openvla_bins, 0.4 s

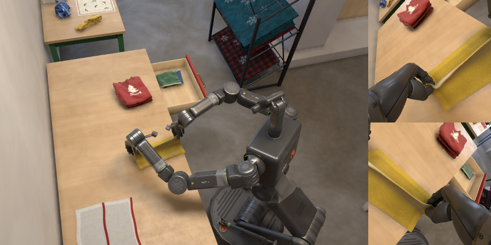R -36 86 1891, 11 79 60, -53 -47 71, 0, tips 16 42 123, 21 56 125, 4 53 124, -13 50 122, -28 52 110. L -253 165 1815, 4 79 61, 37 56 -74, 0, tips 15 -43 123, 22 -54 126, 4 -56 125, -13 -49 122, -27 -51 110. Base. Camera 2383, 6 -62 -78

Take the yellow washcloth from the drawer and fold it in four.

118 125 152 119 132 125 0 128 128 128 128 128 128 128 128 128 128 128 128 128 128 128 118 125 151 118 129 124 0 128 128 128 128 128 128 128 128 128 128 128 128 128 128 128 128 128 128
